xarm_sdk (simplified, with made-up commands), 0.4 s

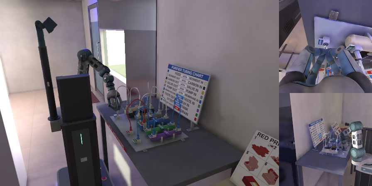R -125 -311 87, -51 -7 -86, -46 -82 34, 7, tips 0 -12 156, 11 0 156, 0 14 157, -14 0 157. Base. Camera -1597 119 728, 87 -37 -32, -40 -92 -2
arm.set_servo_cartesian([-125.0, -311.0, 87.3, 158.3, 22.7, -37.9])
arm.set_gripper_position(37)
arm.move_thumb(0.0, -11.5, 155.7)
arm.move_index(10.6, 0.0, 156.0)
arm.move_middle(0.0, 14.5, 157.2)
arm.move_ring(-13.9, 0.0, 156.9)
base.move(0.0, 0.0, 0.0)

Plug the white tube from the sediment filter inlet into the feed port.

arm.set_servo_cartesian([-124.9, -311.4, 76.6, 158.4, 22.5, -37.9])
arm.set_gripper_position(0)
arm.move_thumb(0.0, -10.1, 155.4)
arm.move_index(6.3, 0.0, 153.9)
arm.move_middle(0.0, 7.3, 154.0)
arm.move_ring(-7.2, 0.0, 153.9)
base.move(0.1, 0.0, 0.0)
